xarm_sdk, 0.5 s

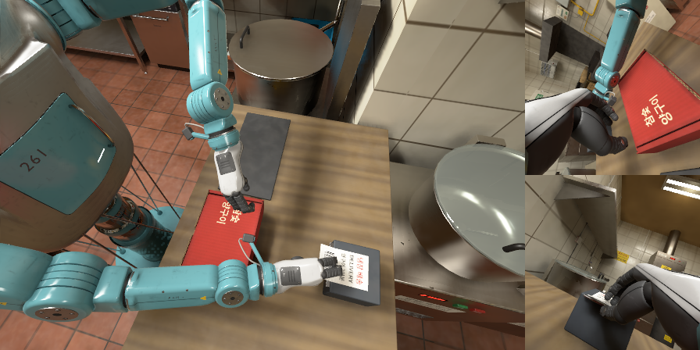R 722 -50 83, 63 42 -65, 72 0 69, 11, tips 16 34 125, 21 60 125, 4 60 126. L 508 41 150, 34 7 -94, -31 95 -4, 34, tips 15 -22 124, 21 -71 125, 4 -71 125. Camera 605 -188 649, -12 50 -85, 97 23 -1
right.set_servo_cartesian([722.4, -50.1, 83.3, 133.4, -17.5, 107.7])
right.set_gripper_position(99)
right.move_thumb(15.7, 33.5, 124.6)
right.move_index(21.0, 59.5, 125.5)
right.move_middle(3.9, 59.8, 126.4)
left.set_servo_cartesian([508.0, 40.5, 149.6, -177.3, 19.9, -160.9])
left.set_gripper_position(298)
left.move_thumb(15.4, -22.4, 124.4)
left.move_index(20.9, -70.8, 125.4)
left.move_middle(4.3, -71.4, 125.0)

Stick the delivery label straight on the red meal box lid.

right.set_servo_cartesian([717.8, -50.4, 84.4, 133.4, -17.6, 107.7])
right.set_gripper_position(0)
right.move_thumb(15.0, 41.4, 124.7)
right.move_index(21.0, 50.7, 125.6)
right.move_middle(4.0, 59.1, 125.3)
left.set_servo_cartesian([508.1, 40.6, 149.5, -177.3, 19.9, -160.9])
left.set_gripper_position(296)
left.move_thumb(15.3, -22.2, 124.3)
left.move_index(20.9, -70.2, 125.4)
left.move_middle(4.4, -71.1, 125.1)
